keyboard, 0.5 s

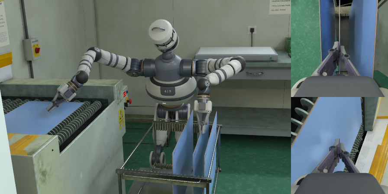R -515 553 1742, -71 59 -39, -52 -81 -28, 0. L 252 664 1637, -9 92 -38, -96 2 26, 1. Camera 686, -1 28 96, 100 4 0

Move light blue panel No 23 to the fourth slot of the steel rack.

R> a73 f20 w8 j1 L> x1
